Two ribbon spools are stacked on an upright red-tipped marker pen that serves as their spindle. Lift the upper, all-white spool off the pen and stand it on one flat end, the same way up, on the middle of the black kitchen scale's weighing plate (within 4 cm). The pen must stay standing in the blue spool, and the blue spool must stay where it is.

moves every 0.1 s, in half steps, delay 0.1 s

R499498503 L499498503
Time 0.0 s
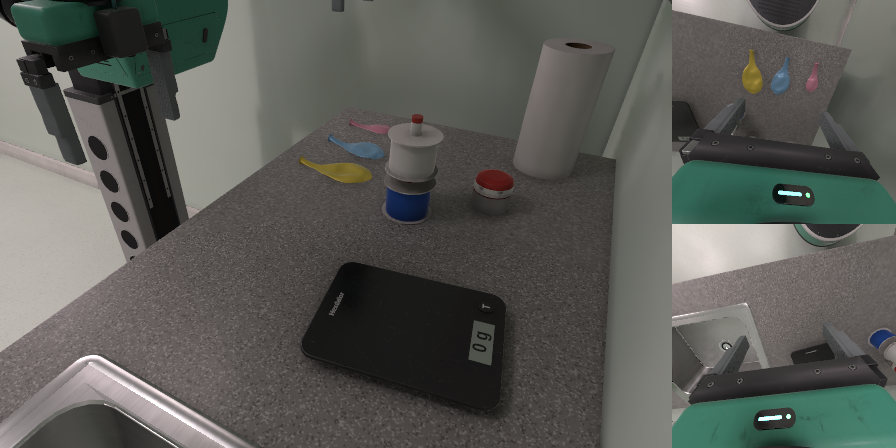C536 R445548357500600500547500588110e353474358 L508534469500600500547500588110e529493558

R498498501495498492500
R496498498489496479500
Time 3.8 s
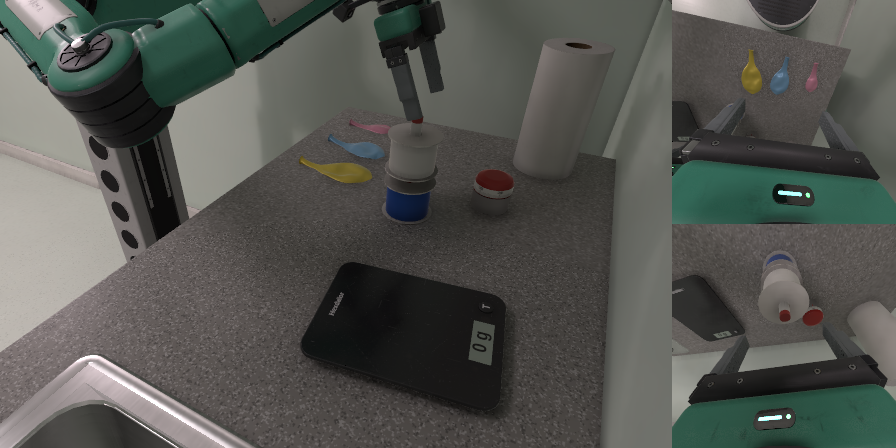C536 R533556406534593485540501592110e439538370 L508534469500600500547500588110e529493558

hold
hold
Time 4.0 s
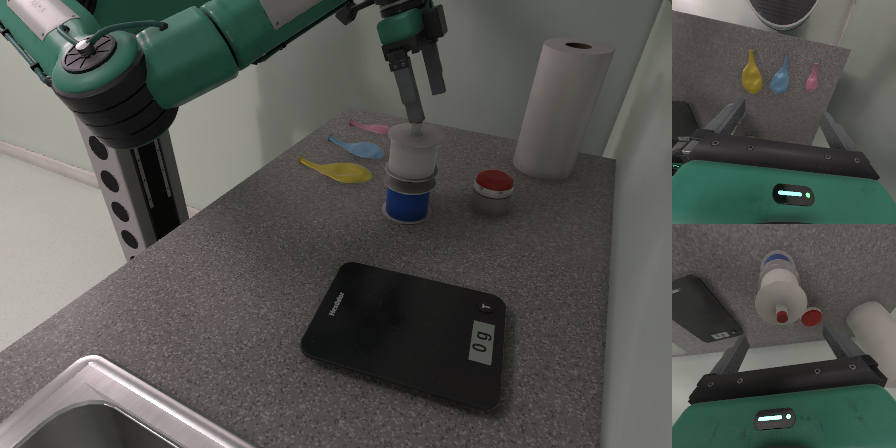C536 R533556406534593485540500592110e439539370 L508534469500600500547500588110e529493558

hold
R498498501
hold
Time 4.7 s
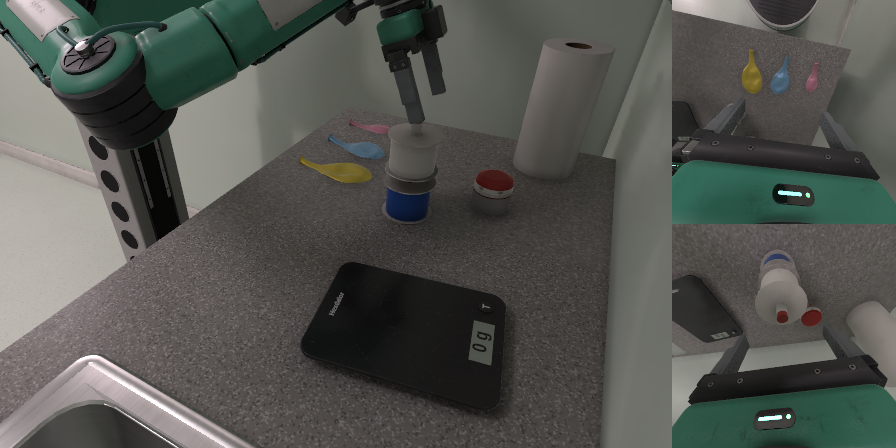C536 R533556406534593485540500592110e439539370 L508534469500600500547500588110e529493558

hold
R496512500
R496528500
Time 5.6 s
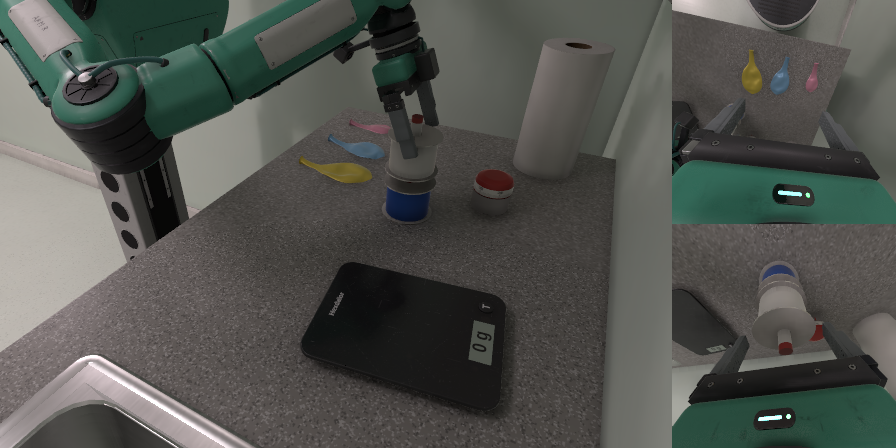C536 R532572407534593485539500592110e436548369 L508534469500600500547500588110e529493558

R497510502500500500460
R497504502500500500460
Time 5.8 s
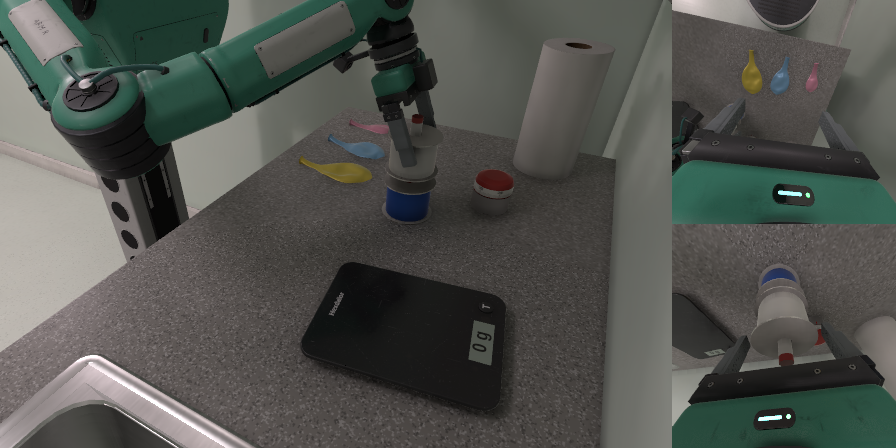C536 R532574407534593485539500592096e436548369 L508534469500600500547500588110e529493558

R498502501500500500490
R498502501500500500490
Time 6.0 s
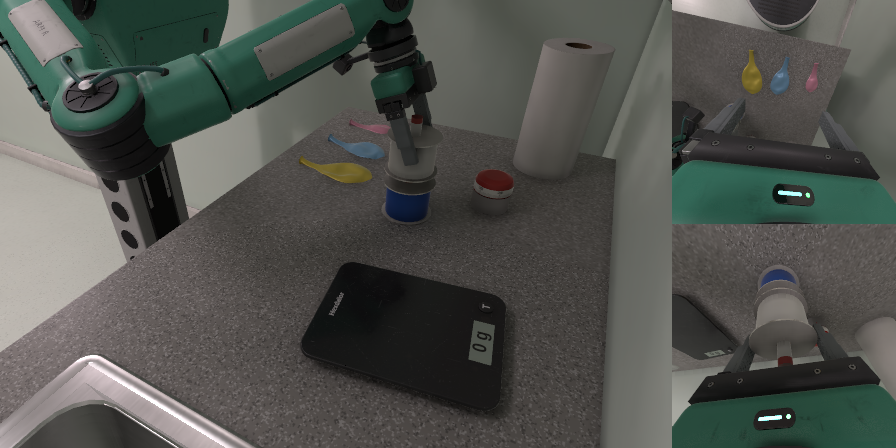C536 R532574407534593485540500592083e435548369 L508534469500600500547500588110e529493558

R498502501500500500490
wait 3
R498492501
R498482501
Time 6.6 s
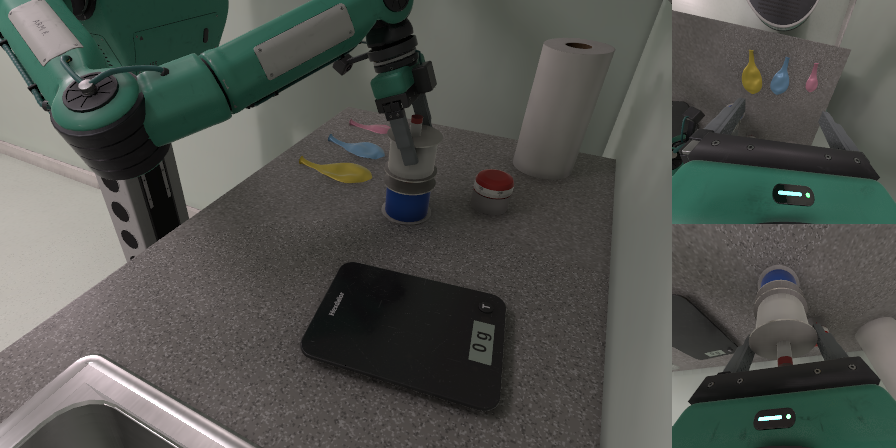C536 R532574407534593485540500592083e435548369 L508534469500600500547500588110e529493558

R498464501
R497454502 L497498502
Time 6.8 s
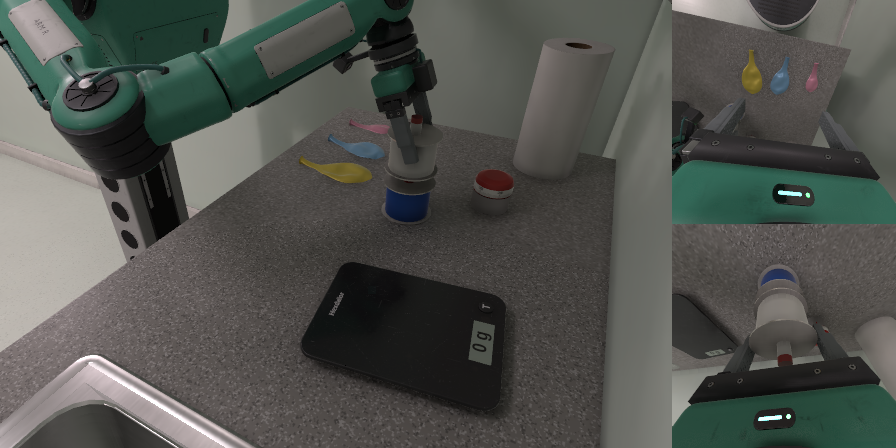C536 R532572407534593485540500592083e436547369 L508535469500600500547500588110e529493558

R497446502
R498446501
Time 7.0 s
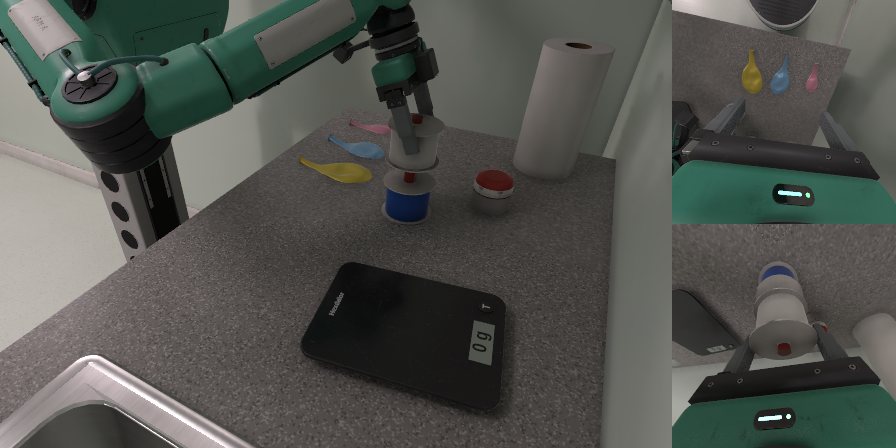C536 R532569407534593485540500592083e436545369 L508535469500600500547500588110e529493558

R498446501e513480506
R498448501
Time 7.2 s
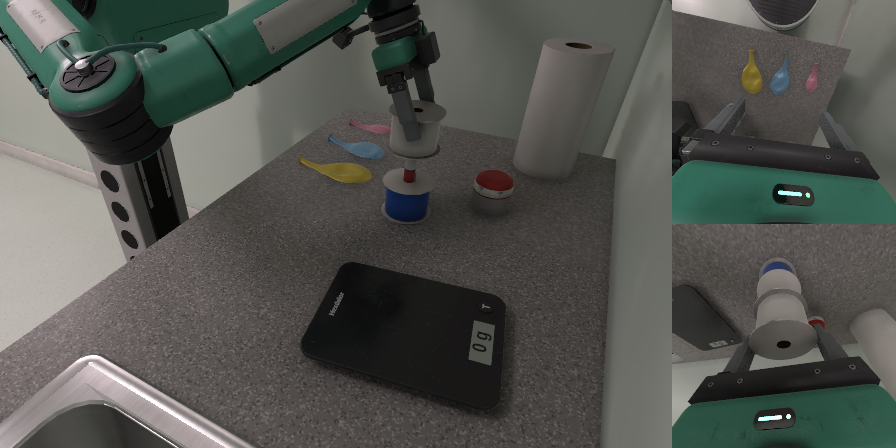C536 R532563407534593485540500592083e437542369 L508534469500600500547500588110e529493558

R498448501
R498448501
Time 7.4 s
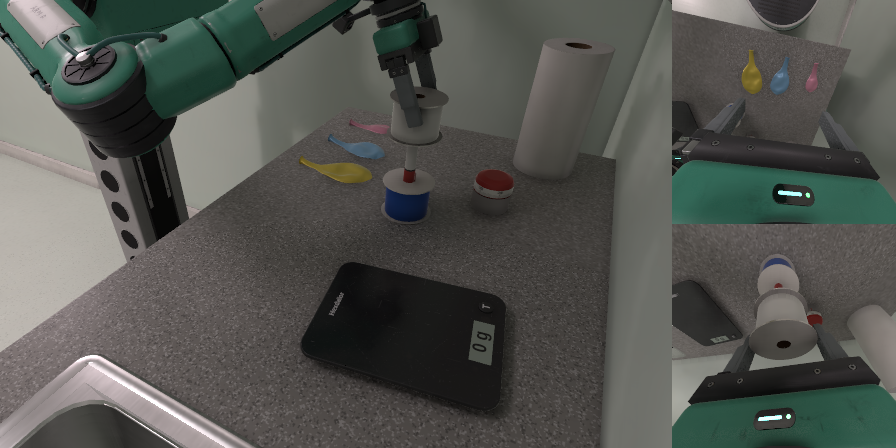C536 R532558407534593485540500592083e439540370 L508535469500600500547500588110e529493558

R497456502
R498464501
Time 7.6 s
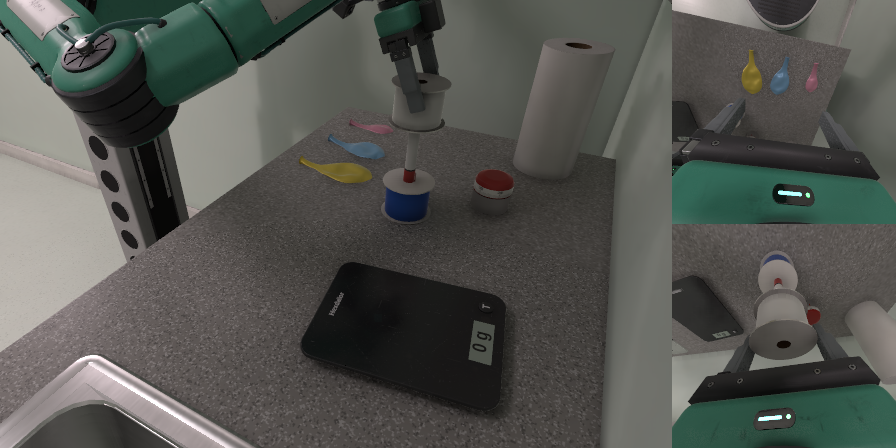C536 R532553407534593485540500592083e440537370 L508535469500600500547500588110e529493558

R498480501
hold
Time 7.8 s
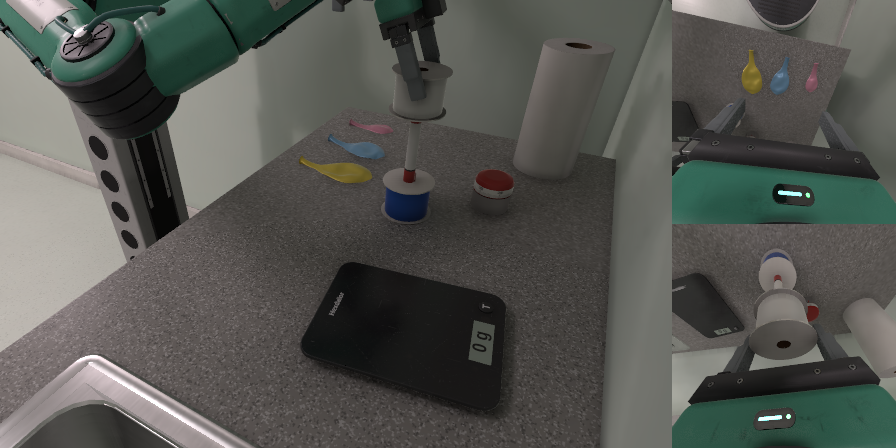C536 R532549407534593485540500592083e440535370 L508535469500600500547500588110e529493558

hold
R494498487
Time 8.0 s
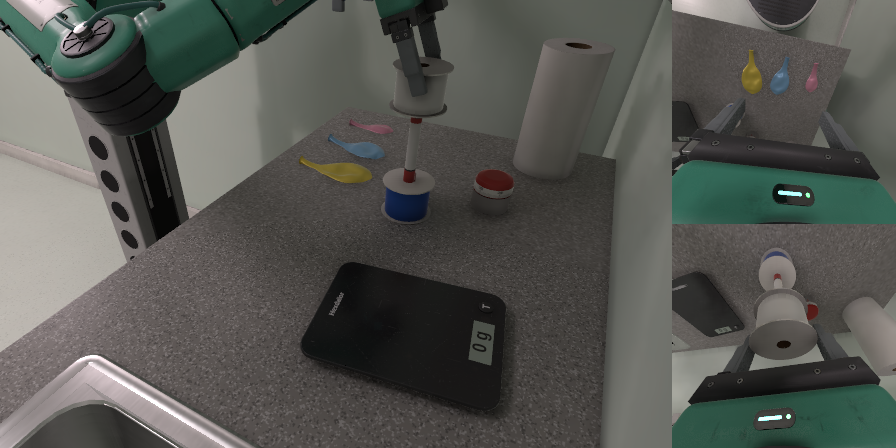C536 R532549407534593485540500592083e440535370 L508535469500600500547500588110e529493558

R490496470
R485496443
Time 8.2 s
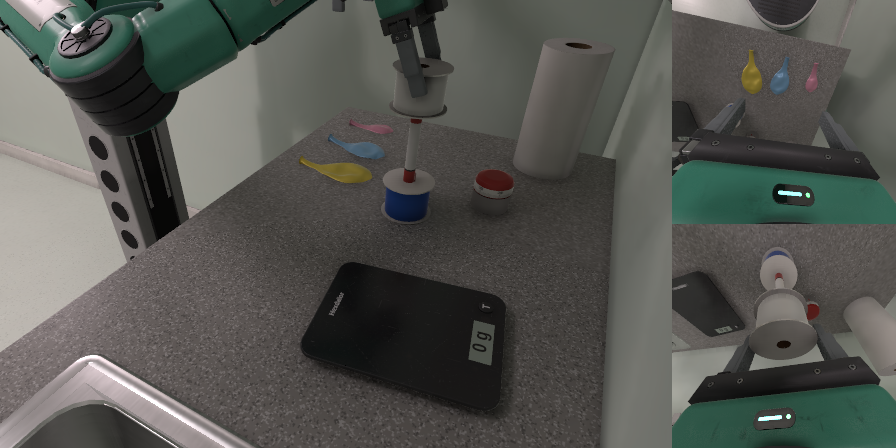C536 R532549404534593485540500592083e439535369 L508535470500600500547500588110e529493558

R482498421e462506470
R479506404e455510467
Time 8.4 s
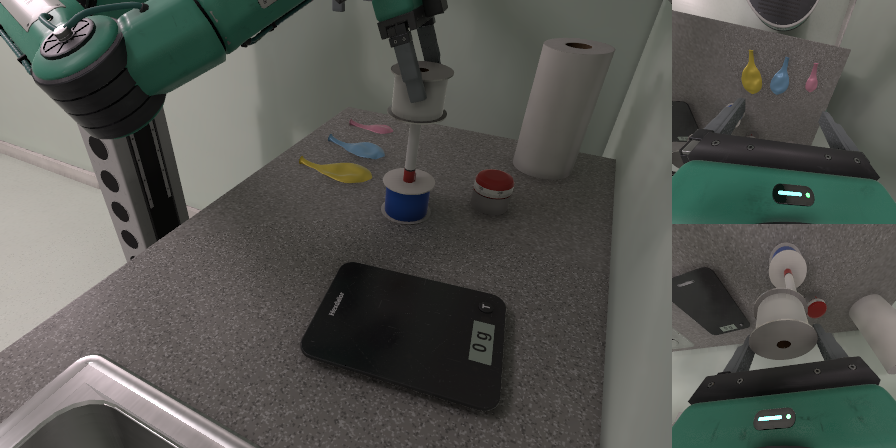C536 R531548399534593485540500592083e437534367 L508535470500600500547500588110e529493558

R477516398e453514468
R477530398
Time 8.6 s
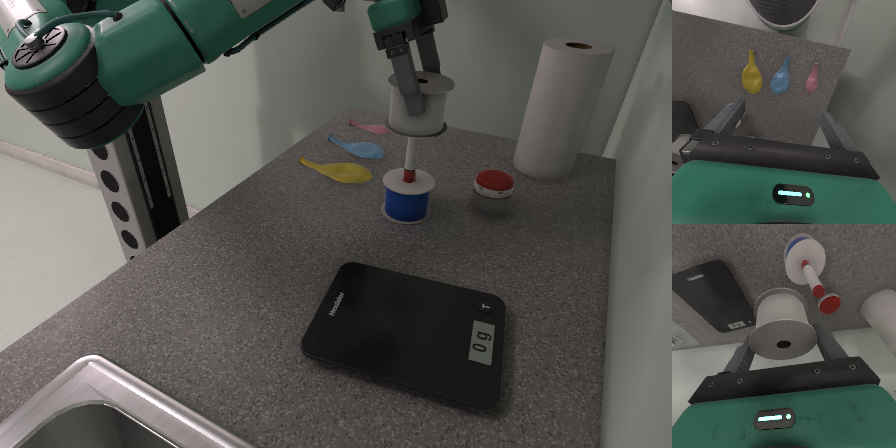C536 R529550388534593485540500592083e432535364 L508534469500600500547500588110e529493558

R479542402
R480548403499500498500
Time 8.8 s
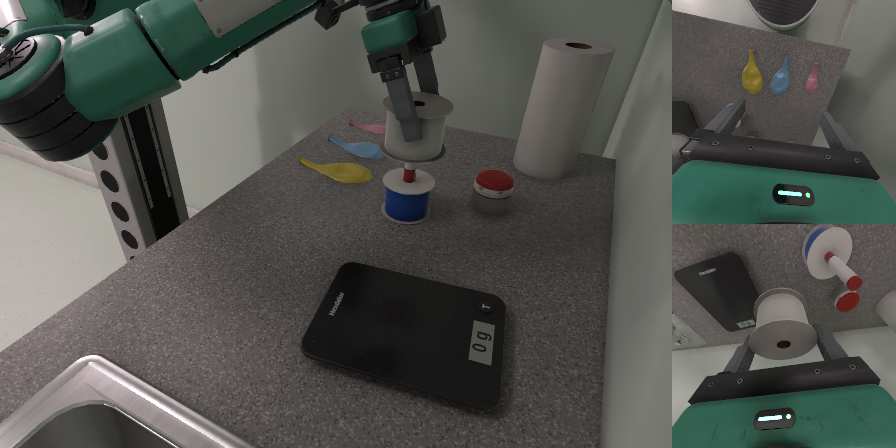C536 R527553378534593485540500592083e427537360 L508535469500600500547500588110e529493558

R480552406
R479552404
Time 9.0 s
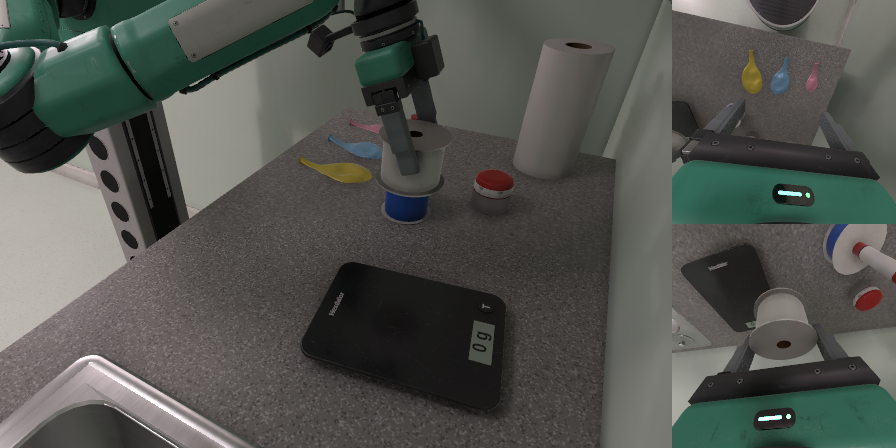C536 R525560365534593485539500592083e418540356 L508535469500600500547500588110e529493558

R478552407
R480556410
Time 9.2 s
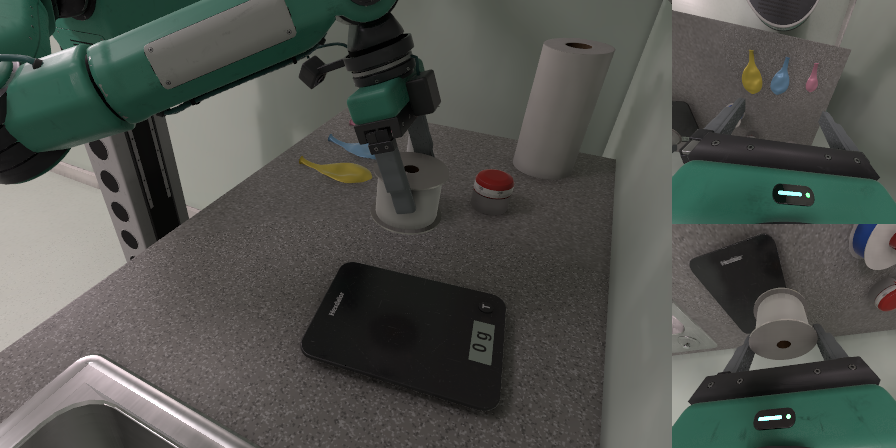C536 R523565357534593485539500592083e416541355 L508535469500600500547500588110e529493558

R481564419
R486574442
